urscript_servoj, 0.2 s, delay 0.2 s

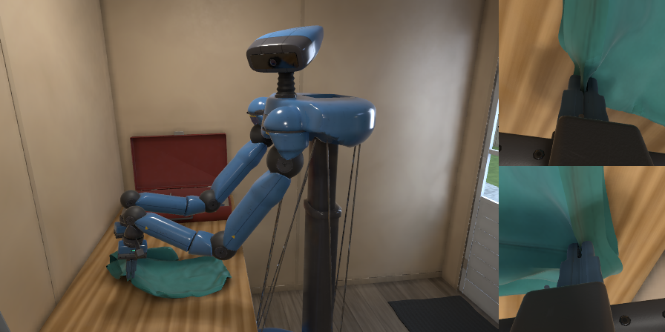R joints -16 38 70 -3 -97 -100, 669 -63 106, 20 0 -98, 89 42 18, 2. L joints -14 28 86 -2 -104 -62, 616 94 101, 18 0 -98, -95 -25 -17, 5. Torso joints 665. Base. Camera 297 1166 785, -11 -96 -27, -99 12 -2
servoj([-0.2722, 0.6613, 1.2150, -0.0490, -1.6852, -1.7480]) # right
rq_move(248) # right
servoj([-0.2403, 0.4924, 1.4943, -0.0407, -1.8084, -1.0898]) # left
rq_move(242) # left
set_torso([0.665])
set_base([0.000, 0.000, 0.0000])

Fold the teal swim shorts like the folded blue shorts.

servoj([-0.2734, 0.6141, 1.4651, -0.0896, -1.7446, -1.7405]) # right
rq_move(255) # right
servoj([-0.2702, 0.4888, 1.6758, -0.0900, -1.8455, -1.1115]) # left
rq_move(255) # left
set_base([0.000, 0.000, 0.0001])
